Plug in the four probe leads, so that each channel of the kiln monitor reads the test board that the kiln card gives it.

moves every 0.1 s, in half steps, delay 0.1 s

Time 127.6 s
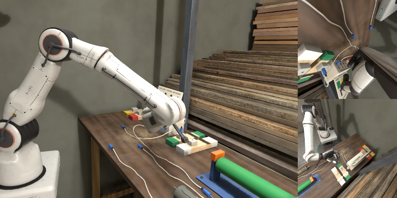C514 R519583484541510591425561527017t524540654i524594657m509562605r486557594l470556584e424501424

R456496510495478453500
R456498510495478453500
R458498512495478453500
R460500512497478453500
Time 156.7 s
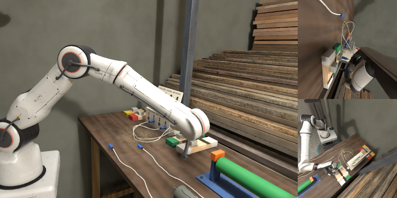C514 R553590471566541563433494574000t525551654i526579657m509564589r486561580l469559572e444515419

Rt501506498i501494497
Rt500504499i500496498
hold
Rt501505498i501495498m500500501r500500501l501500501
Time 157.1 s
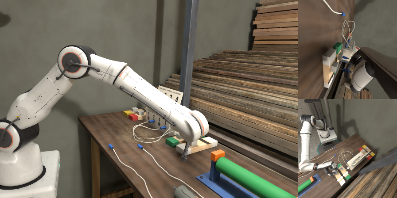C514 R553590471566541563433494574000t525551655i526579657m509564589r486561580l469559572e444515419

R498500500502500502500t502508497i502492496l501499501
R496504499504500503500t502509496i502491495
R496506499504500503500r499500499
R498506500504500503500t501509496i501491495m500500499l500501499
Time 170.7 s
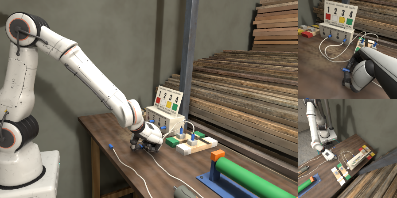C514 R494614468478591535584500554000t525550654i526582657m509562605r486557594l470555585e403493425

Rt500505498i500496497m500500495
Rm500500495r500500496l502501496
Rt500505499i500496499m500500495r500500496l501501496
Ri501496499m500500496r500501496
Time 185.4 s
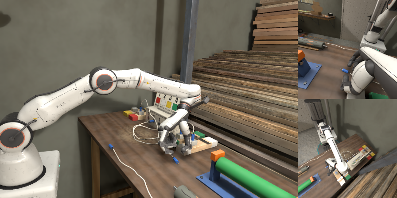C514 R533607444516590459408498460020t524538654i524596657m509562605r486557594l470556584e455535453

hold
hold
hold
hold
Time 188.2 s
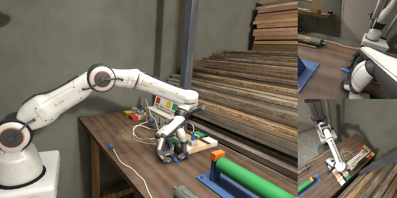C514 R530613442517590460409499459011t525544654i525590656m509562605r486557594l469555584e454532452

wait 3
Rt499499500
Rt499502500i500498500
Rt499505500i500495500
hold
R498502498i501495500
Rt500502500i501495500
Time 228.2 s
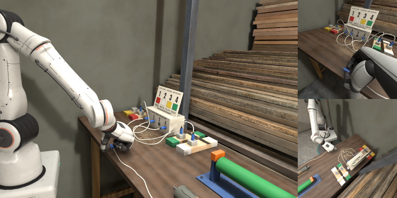C514 R461614466471591530572500570002t525549654i526583656m509562605r486557594l470555585e382490426

Rt499503500i500495500
Rt499500500i500499500r500500499
Rt500502499i500498498m500500498r500500497l501500498
Rt501504498i501496497m500499495r500500496l501501496
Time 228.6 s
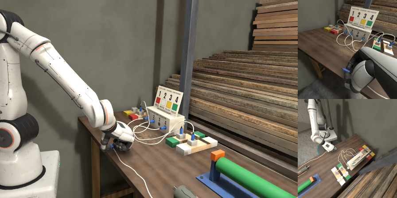C514 R461614466471591530572500570001t525549654i526581657m509562605r486557593l470555585e382490426

Rr500500496
Rt500505498i501495498m500500495r500500496l501501496
Rt500503499i500497499m500500495r500500496l501501496
Rt500502500i500499500r500500496
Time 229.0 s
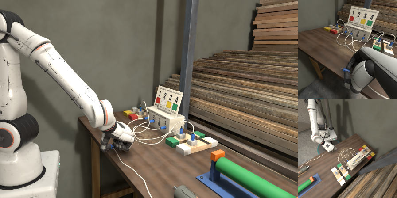C514 R461614466471591530572500570000t525550654i526580656m509562599r486557589l470557580e382491426

Rm500500496r499501496l500500497
Ri500498499m500501497l500501497
R500500500t500504499i500496499m500501497r499501497
R499492504t500506498i501494498m500501497r500502498l500501498
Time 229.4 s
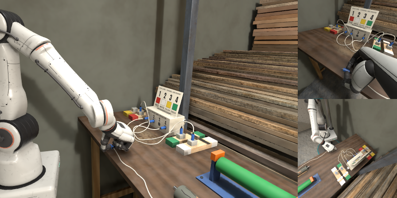C514 R461614466471591530572500570000t525550654i526580656m509562594r486558584l470558576e382490426

R501480510496498499500t500507497i501493497m500501497r500502497l500501498
R504462531490492499500t501504499i501496498m500501497l500501497
R507448551482486497500t501503499i500497498m500501497r500501497
R510444572477484495500t502504499i501496498r499502498
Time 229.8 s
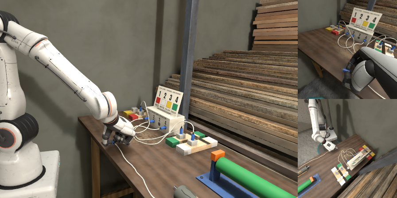C514 R461608470470592523569504573000t524550654i526579657m509563591r486559581l469559573e378491426

R510448584473482492500t501505498i501495497
R509454592471482488500t501504498i501496498
R508462596472484484500t501505498
R510464600471484480500t501506497i501494497
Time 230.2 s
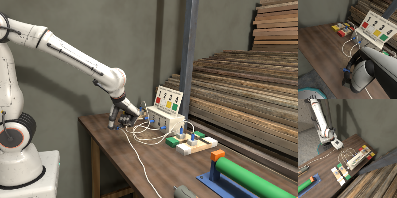C514 R465597490477597495558518579000t525551654i526580656m509564589r485561580l469559572e378491423

R509468606471484474500t501507497i501493496
R506470610474484468500t501508497
R506474612475482462500
R506476616478480458500t502509497i502492496
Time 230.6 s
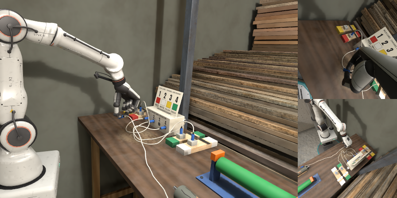C514 R469591512502596471553524582000t524551654i526579656m509564589r485561580l469559572e387491430

R504482614482480457500
R504484612486480454500
R507488606491478452500
R507492604495474453500
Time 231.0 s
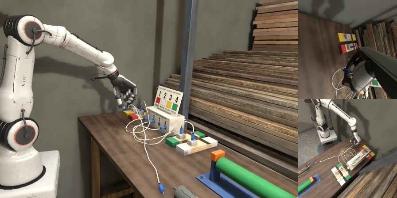C514 R472587534532587462548519586000t525552654i527579656m509564589r485561580l469559572e391492440

R509496604499470453500
R510496600501468454500
R512500597504466456500
R513504595506464458500
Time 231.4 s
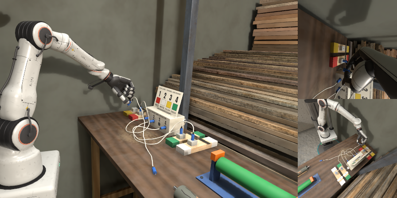C514 R476584562570566475530505595000t525552654i527579656m509564589r485561580l469559572e393496455

R512510583507466465500
R514512575507464469500
R515518563506466473500
R516526555507468477500
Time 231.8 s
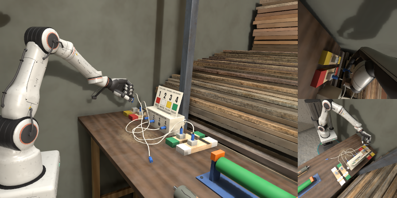C514 R479585581587548497506497600000t525552654i527579656m509564589r485561580l469559572e396500464

R514528544507472481500
R511526524504480488500
R509518507501490494500
hold
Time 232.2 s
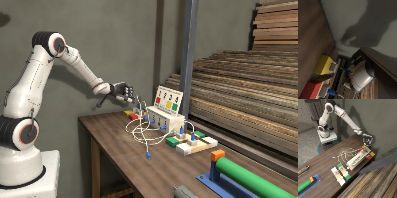C514 R481589590591540511490495599000t525552654i527579656m509564589r485561580l469559572e398503469

Rt502505498i500494498
Rt502503499i500496499
hold
Rm500500501
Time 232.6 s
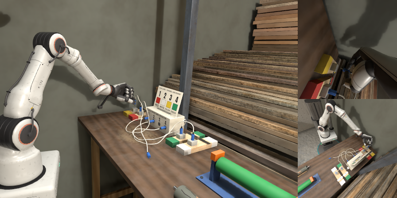C514 R481590590591540511490495599000t526551654i526580657m509564589r485561580l469559572e399503469

Rl501500501
R501498494
hold
hold
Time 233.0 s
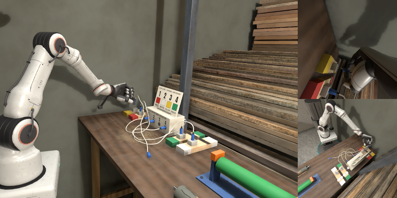C514 R481590589591540511490495599000t526551654i526580657m509564590r485561580l469559573e399503469

hold
R498500498498500500500t501506498i501494497m500500501r500500501
R498502498492500499500t501508496i502491495
R496506497488500498500t501509496m500500499r500500499
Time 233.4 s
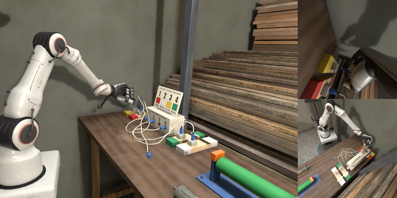C514 R481590589591540511490496599000t526551654i526580657m509564590r485561581l469559573e399503469

R496506497488500498500i502490495l500500499
R496506497490500499500
R498504498
R498506498
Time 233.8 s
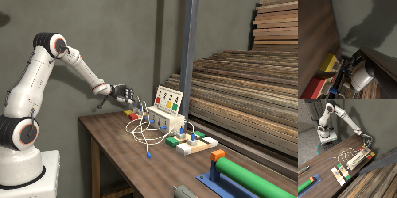C514 R481592589592539507490505599000t526551654i527579657m509564589r485561580l468559572e399504470

R500506498
R500506498
R500506498
R499508496t502511496i501489494
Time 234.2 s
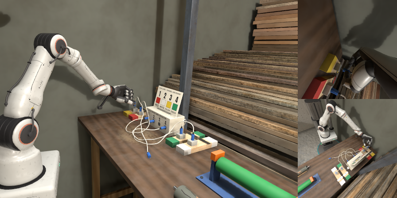C514 R481593589592539507490504599000t525552654i527579657m509564589r485561580l468559572e399504471

Rt503513495i502487493
Rt503515494i502485492
Rt503517492i503484490
Rt504518491i504482489
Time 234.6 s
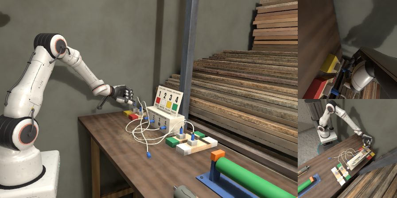C514 R481593589592539507490504599000t524552654i526579657m509564589r485561580l468559572e399504471

Rt504519491i504481489
R500504498t504516492i503484491
R500498498t504514493i503486492
R501494496t504513494i503488493
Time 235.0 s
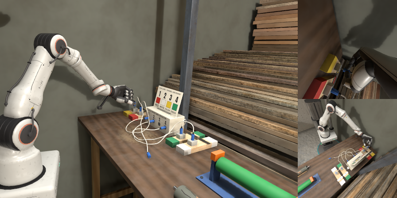C514 R481593589592540507490505599000t525552654i526579657m509564589r485561580l468559572e399504471

R501490496t503511495i502489494
R500488498500498500500t502508497i501492496m500500499r500501499
Rt501504499i500495498
R500494498500500500500i501496498
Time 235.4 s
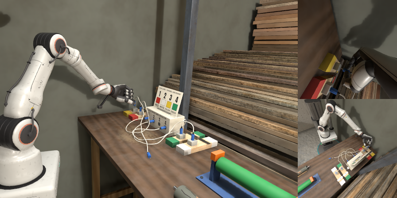C514 R481592589591540508489505599000t526551655i526579657m509564589r486561579l468559572e399504470

hold
Rm500500501
R498498498
Rr500500501
Rt501506497i501495497m500500501l501500501
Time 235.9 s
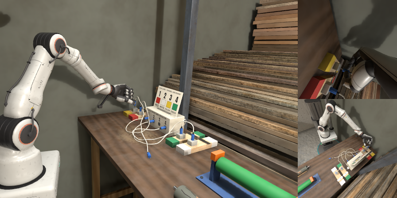C514 R481592589591540508490505599000t526551655i526579657m509564589r486561580l468559572e399504470

R497498495t501509496i501492496
R495498493i501491495
R495500495t501510496r500500499
R498504498m500500499l500500499
R500506498
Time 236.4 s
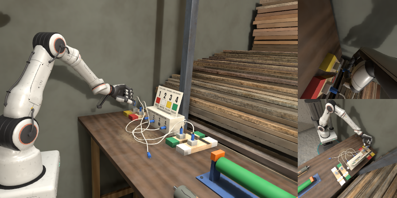C514 R480592588591540508490505599000t526551655i526579657m509564590r486561580l469559573e398504470

R500506498
R498506498
R499508496t501511495i502490495
Rt502513494i502488494
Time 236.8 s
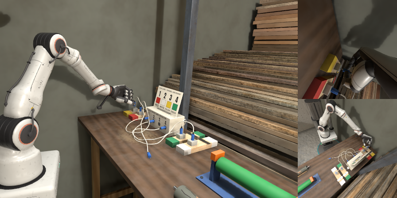C514 R480593589592540508490504599000t525552655i526579657m509564589r486561579l468559572e399504470

Rt503515493i503486493
Rt503516492i503484491
Rt504518491i504482490
Rt504520489i504481488
